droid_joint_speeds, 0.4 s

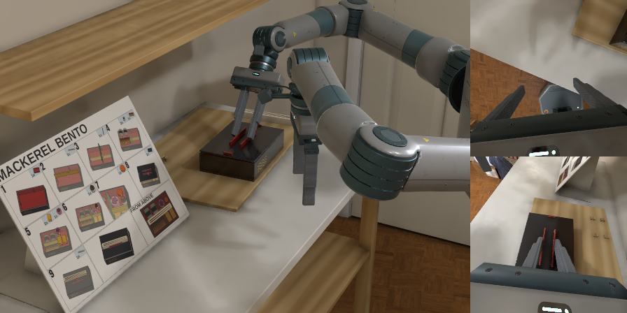R joints 104 66 -100 110 -69 52 -24, 616 -264 86, 31 57 -76, 89 -46 1, 32. L joints 105 28 -85 111 -73 97 -95, 516 83 125, 0 0 -100, 0 -100 0, 128. Torso joints 519. Base. Camera 754 1481 880, -6 -90 -44, -100 7 0

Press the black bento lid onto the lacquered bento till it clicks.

[-0.04, 0.00, -0.01, 0.00, -0.02, -0.04, -0.01, 1.00, 0.00, 0.00, 0.00, -0.01, 0.00, 0.00, -0.01, 0.00, -0.001, 0.000, 0.000, 0.000]
